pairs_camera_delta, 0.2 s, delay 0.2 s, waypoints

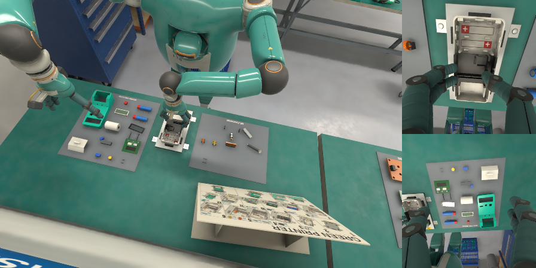R -388 -76 600, -7 46 89, -97 -23 4, 126, tips 0 -75 146, 12 74 147, -12 74 147. L -102 -50 811, -3 46 89, -98 -19 6, 40, tips 0 30 146, 12 -27 147, -12 -27 147. Base. Camera 761, 8 -46 -89

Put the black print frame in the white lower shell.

R: position x=+1 y=+0 z=+1 rotation rx=+0.4 ry=+0.2 rz=+0.0 thumb thumb_x=+0 thumb_y=+0 thumb_z=+0 index index_x=+0 index_y=+0 index_z=+0 middle middle_x=+0 middle_y=+0 middle_z=+0 | L: position x=-1 y=+4 z=+7 rotation rx=+0.1 ry=-0.2 rz=+0.7 grip=-15 thumb thumb_x=+0 thumb_y=-5 thumb_z=-2 index index_x=+0 index_y=+3 index_z=-1 middle middle_x=+0 middle_y=+3 middle_z=-1 | base forward=+0 left=+0 turn_left=+0.0
